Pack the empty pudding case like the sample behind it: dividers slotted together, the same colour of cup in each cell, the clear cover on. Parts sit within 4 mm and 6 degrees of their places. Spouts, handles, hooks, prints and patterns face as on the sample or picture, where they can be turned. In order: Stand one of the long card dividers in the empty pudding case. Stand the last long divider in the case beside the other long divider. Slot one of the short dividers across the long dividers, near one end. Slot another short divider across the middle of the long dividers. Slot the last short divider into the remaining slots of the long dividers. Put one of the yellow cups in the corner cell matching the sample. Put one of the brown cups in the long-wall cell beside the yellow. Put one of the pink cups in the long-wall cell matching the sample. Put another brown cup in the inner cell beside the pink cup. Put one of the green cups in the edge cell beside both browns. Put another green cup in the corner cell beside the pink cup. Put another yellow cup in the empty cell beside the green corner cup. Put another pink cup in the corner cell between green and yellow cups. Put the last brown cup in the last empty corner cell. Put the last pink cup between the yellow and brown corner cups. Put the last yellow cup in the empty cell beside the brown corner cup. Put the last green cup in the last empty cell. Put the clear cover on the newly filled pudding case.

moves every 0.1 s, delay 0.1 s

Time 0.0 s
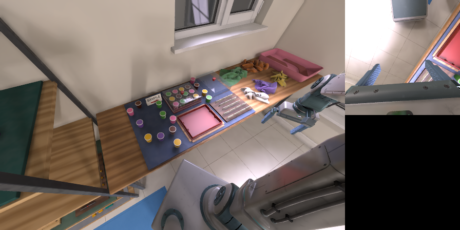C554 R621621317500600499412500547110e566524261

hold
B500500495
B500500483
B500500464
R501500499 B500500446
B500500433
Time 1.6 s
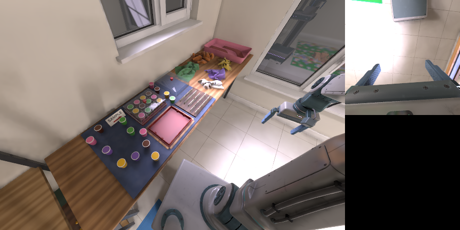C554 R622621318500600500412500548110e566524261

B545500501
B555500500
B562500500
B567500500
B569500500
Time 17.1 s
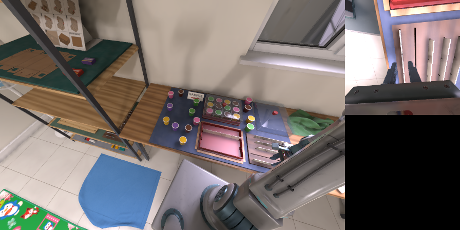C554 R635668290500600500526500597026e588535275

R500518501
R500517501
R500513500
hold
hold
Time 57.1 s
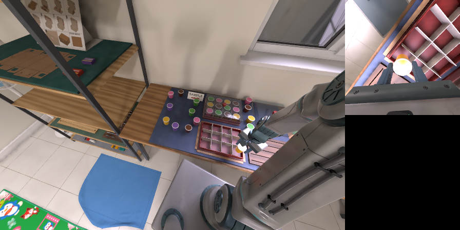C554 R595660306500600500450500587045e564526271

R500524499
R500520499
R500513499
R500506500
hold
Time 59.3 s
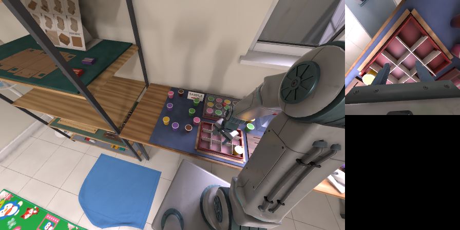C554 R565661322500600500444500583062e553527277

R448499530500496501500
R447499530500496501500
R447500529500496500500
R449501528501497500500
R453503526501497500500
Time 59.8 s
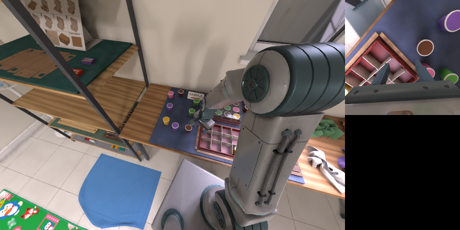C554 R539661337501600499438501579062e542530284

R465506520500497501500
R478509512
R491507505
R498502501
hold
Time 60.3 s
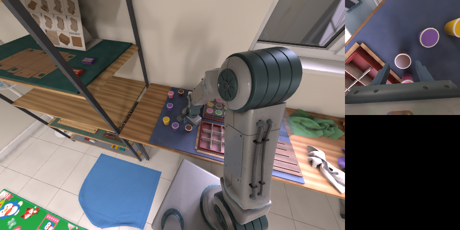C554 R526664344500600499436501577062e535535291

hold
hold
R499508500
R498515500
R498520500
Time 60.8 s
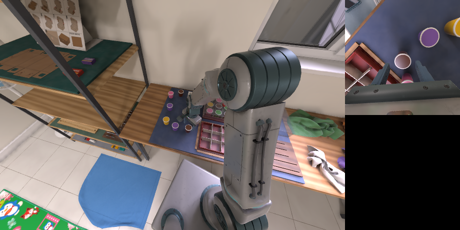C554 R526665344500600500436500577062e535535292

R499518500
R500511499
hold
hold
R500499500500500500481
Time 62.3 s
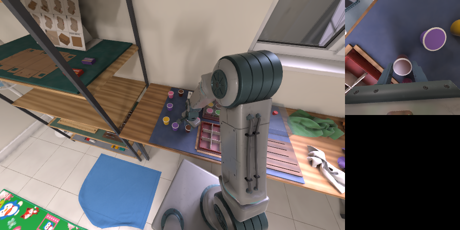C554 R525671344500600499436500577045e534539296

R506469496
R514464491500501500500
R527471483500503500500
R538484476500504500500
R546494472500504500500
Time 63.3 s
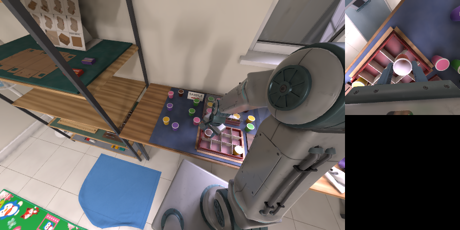C554 R554657326500600500443499582045e548526275

R549500469499505500500
R546501471500504500500
R535503478500503499500
R522506486
R510505494499501499500
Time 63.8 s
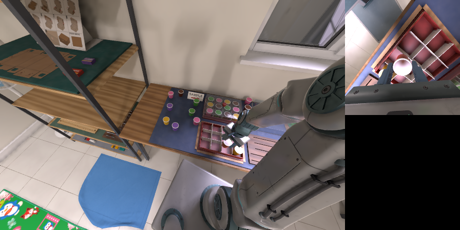C554 R577657312499600500449499586045e556524269

hold
hold
hold
R500506500
R500512500
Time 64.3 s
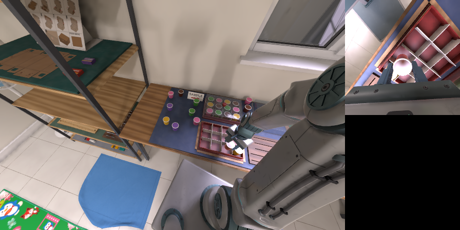C554 R580658310500600500450500587045e557525270

R500520499
R500524500
R500521499
R501514500
R501506500
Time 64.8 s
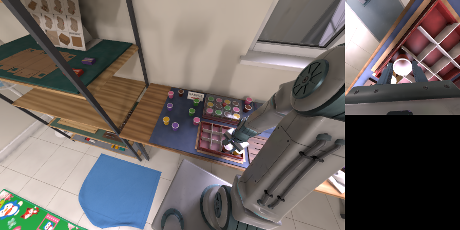C554 R579668310500600499450501587045e560529279

hold
hold
R500500501500500500508
hold
hold
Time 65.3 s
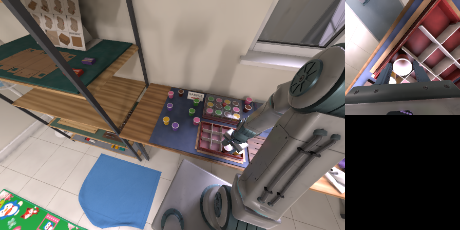C554 R580669310500600500450500587053e561529281

hold
R500496499
R499488500
R496481504
R491479512501498499500
R483484525501496499509
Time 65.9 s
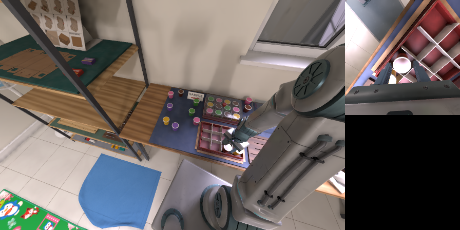C554 R579665311500600500450500587053e559527277

R473491538502494498500
R467497547502493497500
R464500551502493497500
R464500551502493497500
R464500551503492497500
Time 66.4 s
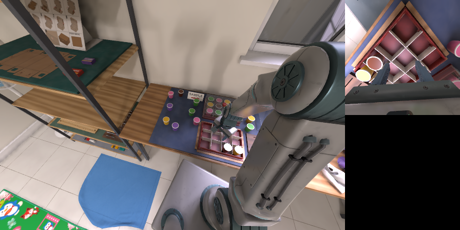C554 R566661329504600503442500581062e550528281

R464499551503492497500
R464499550503492497500
R464500550503493497500
R464500550503492497500
R464500551503492498500
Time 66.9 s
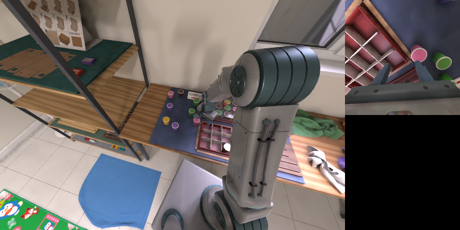C554 R548661354509599507432501573062e539535292

R465499551503492498500
R465499551504493498500
R464499551504493498500
R464500550504492498500
R464500550503492497500
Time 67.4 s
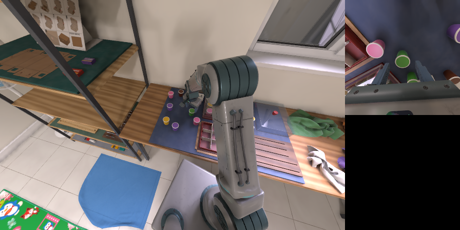C554 R530661379512598514423500564062e529546304

R464500550504492497500
R463500551504492498500
R464499551504492498500
R464499551504492498500
R464500550504493498500
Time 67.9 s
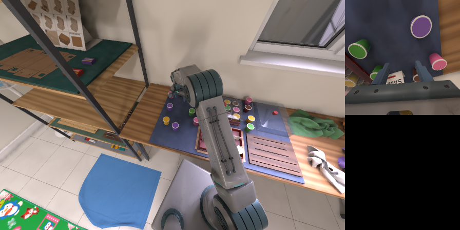C554 R512661404513597521415501553062e521562316

R465501549504493499500
R470502542503494499500
R479505529503495499500
R488506517
R496503508
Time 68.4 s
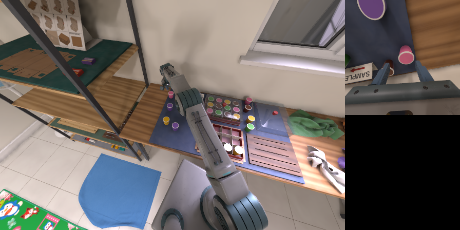C554 R497662425514596526410501543062e515590327

R500501503
hold
hold
R499500500
hold
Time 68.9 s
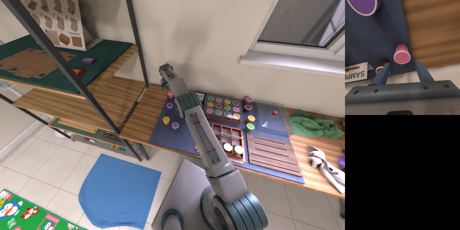C554 R496663428513595528410500543062e515594328

R500501500
R500505500
R501510500
R500516499
R501517500
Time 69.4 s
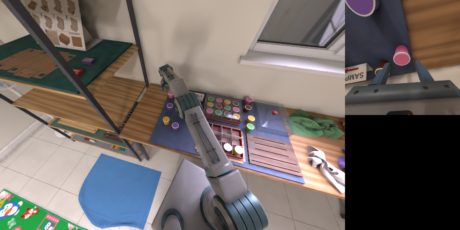C554 R496665428513595528410500543062e515595329

R500515500
R501509500
R500504500
hold
hold
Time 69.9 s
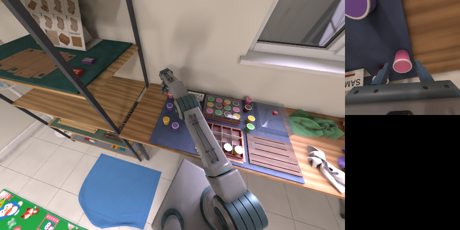C554 R496671427513595528410500543062e515597329

R500500500500499500481
hold
hold
hold
hold
hold
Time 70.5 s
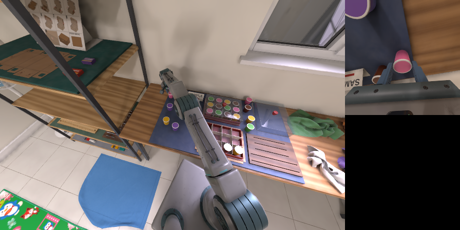C554 R496671428513595528409500542045e515597329

R501491499
R501481499
R503464497500501500500
R507456493500502500500
R515458485500504500500
R523470475500505500500
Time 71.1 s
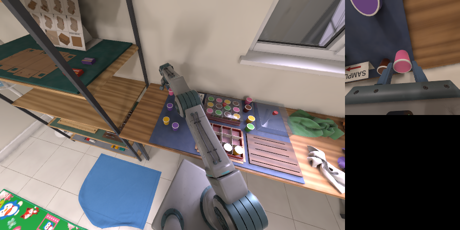C554 R497660426514595528410500543045e516589327

R532485466500507500500
R538494460500509500500
R543499456500510500500
R543500455499510500500
R543500455499509500500
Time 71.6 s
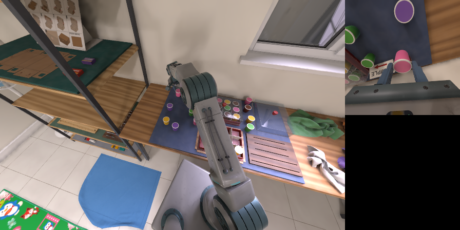C554 R512652410517595527416500554045e520562315

R541501455499509500500
R541501455500509500500
R540500455500510500500
R541500456499510500500
R541500456499510500500
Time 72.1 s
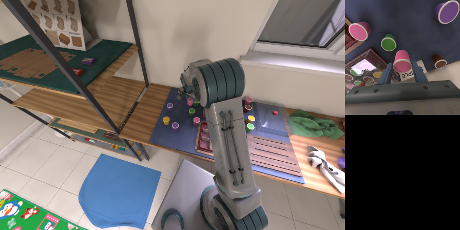C554 R533652388520595524425499566045e526545302

R541500456499509500500
R541499455500509500500
R541500456500509500500
R542500456499510500500
R542500456499510500500
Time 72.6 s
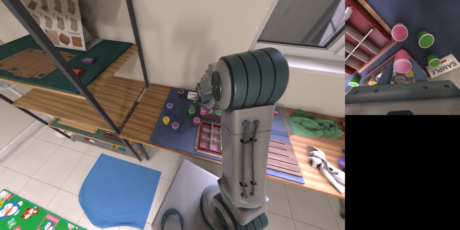C554 R553652366523595520437499577045e532535291

R540501457500509500500
R534505462500508499500
R527510470499506499500
R517515483499504500500
R508517492500502500500
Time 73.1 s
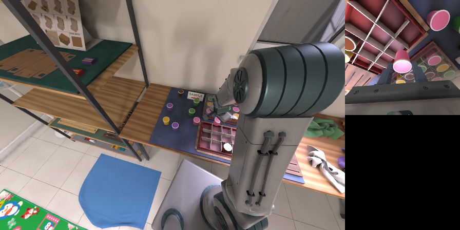C554 R571654347526595516449500586045e538530283

R502512498
R500505499
R500500500
hold
hold
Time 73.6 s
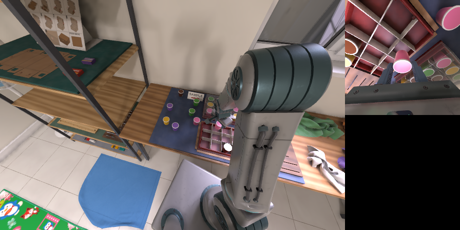C554 R574658345527595516450500587045e538532286

hold
R500506500
R500512500
R500520500
R500523500
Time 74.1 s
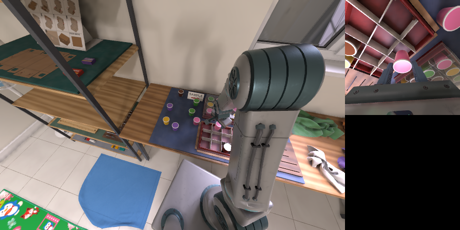C554 R573661345527595516450500587045e538533288

R500521499
R500514499
R500506500
hold
hold
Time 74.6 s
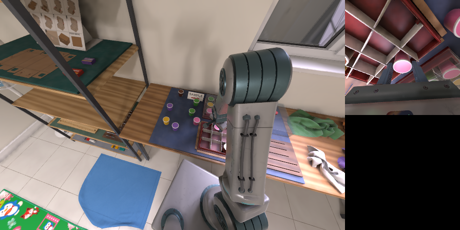C554 R573669344527595515450500587045e536537295

hold
R500501500500500500508
hold
hold
hold
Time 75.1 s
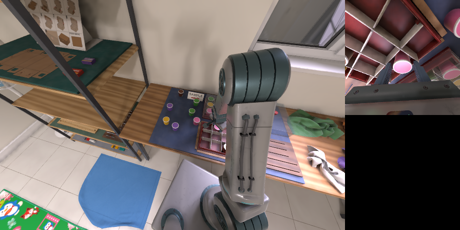C554 R573669345527595515450500587053e536538295

R500498500
R500491500
R500484501
R495479507500499500500
R489479517500497500509
R480485532500494500500
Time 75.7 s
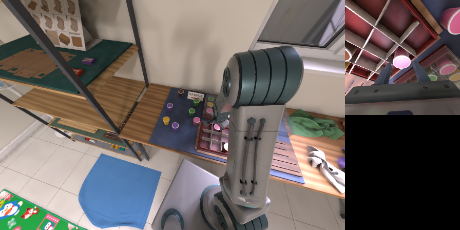C554 R573664346527595516450500587053e537535292

R473493544500492500500
R468499551500491500500
R467500552500492500500
R467500551500491500500
R467500551500491500500
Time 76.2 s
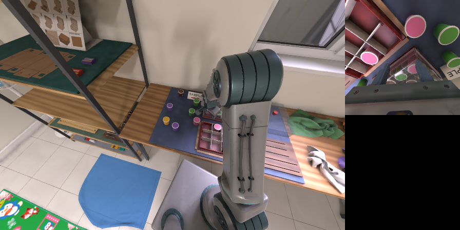C554 R560660366525595518440500580062e533539297

R467500552500491500500
R468499552501491500500
R468500551501491500500
R467500551501491500500
R467500551500491500500
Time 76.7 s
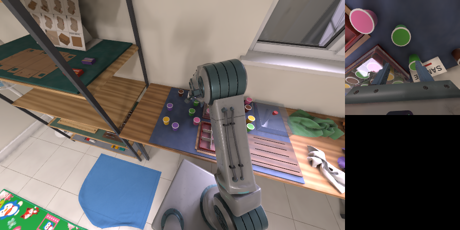C554 R543660392522595522428500569062e529550309

R467500551500491500500
R467500551501491500500
R467500551501491500500
R469500549501491500500
R471501546501492501500
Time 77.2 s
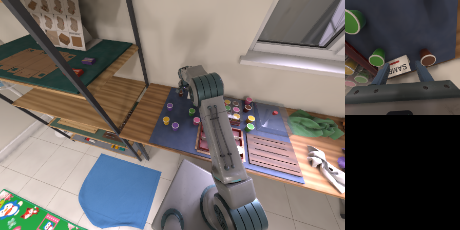C554 R527660417518595525418501558062e526569322

R477504535501494501500
R485508523501496500500
R493506511
hold
R500499501
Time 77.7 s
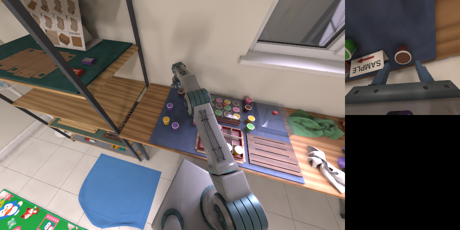C554 R517663432516595526414501550062e525592331

hold
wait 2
R500499500
R500499501
hold
hold
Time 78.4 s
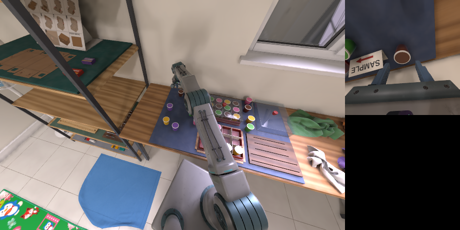C554 R517663432516595527414500550062e525593331

hold
R500508499
R500516499
R500521499
R500518500
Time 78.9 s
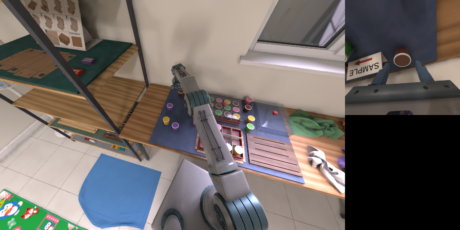C554 R517667432516595527414500550062e525594332

R500511500
R500504500
hold
R500500499500500500481
hold
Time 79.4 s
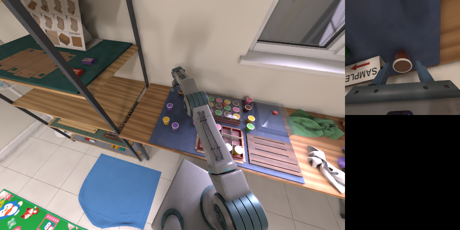C554 R517671432516595527414500550057e525596332

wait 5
R500500500
hold
hold
R500492499
R500482499
R502464496
R505454491500501500500
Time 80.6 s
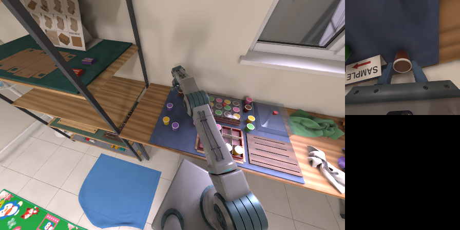C554 R517668432516595527414500550045e525594331

R511457481500503500500
R516470470500505500500
R523485459500507500500
R526494451500507500500
R529500446499508500500
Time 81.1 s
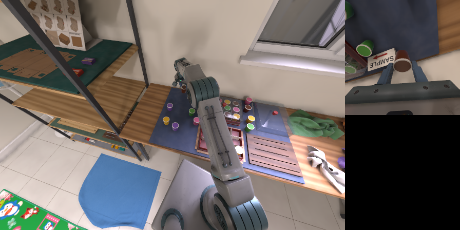C554 R523652421517595526417500555045e526570322

R528501444499508501500
R528500445499508500500
R528500445499508500500
R528500445499508500500
R528501445499509500500
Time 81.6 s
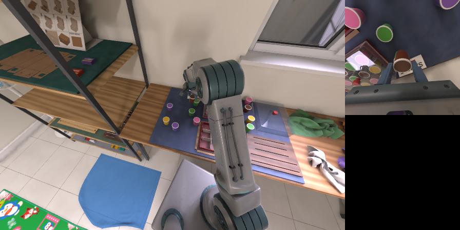C554 R537651394520595524425500566044e528548306

R528500445499508500500
R528500445499508500500
R528500445500508500500
R527500445500509500500
R527500446499508500500
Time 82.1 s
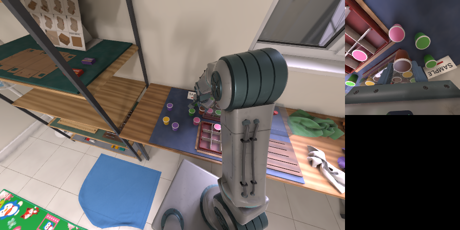C554 R550651367523595521434499575044e532535291

R527500446499508500500
R528500446499508500500
R527501447500508500500
R524505454500507500500
R519510462499506499500
